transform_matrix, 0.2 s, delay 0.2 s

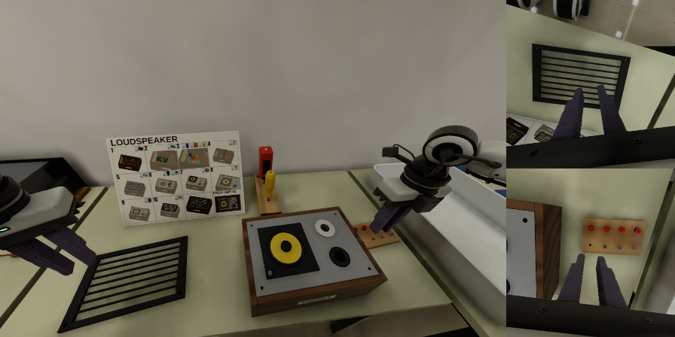R 338 -409 889, -1 1 -100, -7 -100 -1, 21. L 360 299 951, 0 0 -100, -33 95 0, 24. Base. Camera 154 -17 1308, 76 -15 -63, -19 -98 0
right matrix: 0.997 -0.073 -0.014 0.338 -0.072 -0.997 0.013 -0.409 -0.015 -0.012 -1.000 0.889; gripper: 0.021
left matrix: -0.945 -0.326 -0.001 0.360 -0.326 0.945 0.000 0.299 0.001 0.000 -1.000 0.951; gripper: 0.024
base: 0.000 0.000 0.000

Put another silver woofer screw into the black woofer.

right matrix: 0.997 -0.073 -0.006 0.343 -0.073 -0.997 0.003 -0.440 -0.006 -0.003 -1.000 0.850
left matrix: -0.945 -0.326 -0.001 0.360 -0.326 0.945 0.001 0.299 0.001 0.001 -1.000 0.950
